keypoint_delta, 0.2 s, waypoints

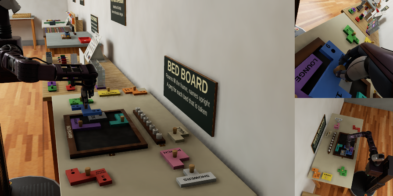R -304 530 1510, 0 100 0, -32 0 95, 11, tips 13 30 105, 19 54 105, 2 53 104, -8 34 56, -18 33 50. Base. Camera 641, 0 32 95, 100 0 0

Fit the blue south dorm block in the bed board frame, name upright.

R502501498495499511502499490t501520493i499492497m501491496r500500500l500500500 B489512500
